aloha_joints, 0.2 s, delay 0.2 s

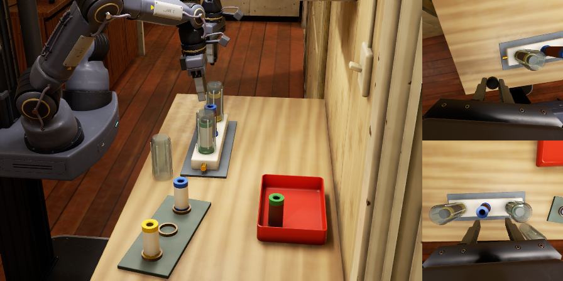R joints -11 38 31 94 -44 66 -125, 463 -8 194, 15 1 -99, 7 -100 0, 56. L joints -9 20 -8 95 -19 67 -5, 458 247 211, 0 0 -100, -26 -97 0, 26. Torso joints 482. Base. Camera 700 -1549 839, -12 88 -46, 99 13 -1
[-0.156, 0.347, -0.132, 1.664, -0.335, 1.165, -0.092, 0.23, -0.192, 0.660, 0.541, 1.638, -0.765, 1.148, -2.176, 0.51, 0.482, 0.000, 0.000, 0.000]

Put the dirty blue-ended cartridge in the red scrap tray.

[-0.156, 0.345, -0.133, 1.665, -0.336, 1.166, -0.091, 0.00, -0.258, 0.757, 0.503, 1.580, -0.837, 1.097, -2.106, 0.51, 0.482, 0.000, 0.000, 0.000]
